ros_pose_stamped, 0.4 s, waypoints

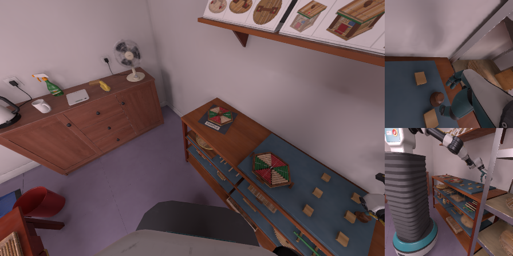R 238 -775 895, 0 0 -100, -5 -100 0, 50, tips 15 14 124, 24 80 125, 6 79 125, -10 40 66, -21 39 60. Base. Camera 66 2 1559, 65 8 -75, 12 -99 0
pose: {position: {x: 0.2378, y: -0.7754, z: 0.8950}, orientation: {x: 1.000, y: -0.024, z: 0.000, w: 0.001}}
gripper: {position: 0.0501}
thumb: {thumb_x: 0.0148, thumb_y: 0.0144, thumb_z: 0.1242}
index: {index_x: 0.0237, index_y: 0.0796, index_z: 0.1255}
middle: {middle_x: 0.0059, middle_y: 0.0794, middle_z: 0.1253}
ring: {ring_x: -0.0100, ring_y: 0.0402, ring_z: 0.0663}
little: {little_x: -0.0214, little_y: 0.0389, little_z: 0.0600}
base: {forward: 0.0000, left: 0.0000, turn_left: 0.000}

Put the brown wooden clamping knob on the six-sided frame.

pose: {position: {x: 0.2370, y: -0.7752, z: 0.8496}, orientation: {x: 1.000, y: -0.024, z: 0.000, w: 0.001}}
gripper: {position: 0.0500}
thumb: {thumb_x: 0.0149, thumb_y: 0.0149, thumb_z: 0.1244}
index: {index_x: 0.0236, index_y: 0.0798, index_z: 0.1255}
middle: {middle_x: 0.0059, middle_y: 0.0796, middle_z: 0.1253}
ring: {ring_x: -0.0101, ring_y: 0.0403, ring_z: 0.0669}
little: {little_x: -0.0211, little_y: 0.0387, little_z: 0.0595}
base: {forward: 0.0001, left: 0.0000, turn_left: 0.000}
